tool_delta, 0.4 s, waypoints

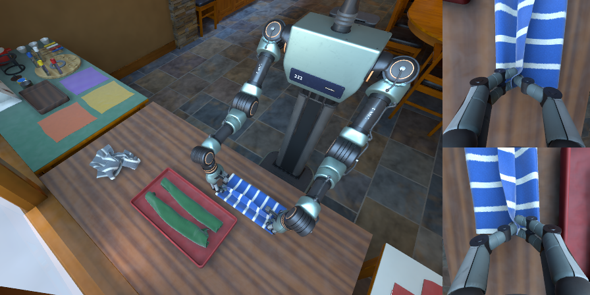R 11 901 482, 35 93 -6, -61 18 -77, 0, tips 0 -5 143, 12 5 145, -12 4 144. L 213 901 322, -14 93 33, 61 -18 77, 0, tips 0 4 143, 12 -6 145, -12 -6 145. Base. Camera 1724, 0 78 62, 100 0 0

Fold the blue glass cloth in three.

R498509506502497500500t500513492i500487494m500489495 L498490506500500500500t500486492i500511495m500512494 B499500500
